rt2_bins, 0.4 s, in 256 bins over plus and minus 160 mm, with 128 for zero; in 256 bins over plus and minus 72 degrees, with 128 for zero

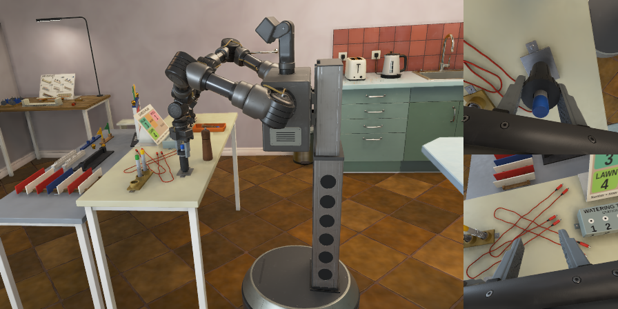R 610 -197 223, 68 8 -73, 12 -99 0, 54. L 520 5 94, 0 0 -100, -87 50 0, 47. Base. Camera -52 1531 682, 21 -91 -35, -98 -20 -6

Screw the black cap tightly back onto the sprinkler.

0 128 128 128 128 128 128 130 128 128 128 127 127 47 169 128 128 128
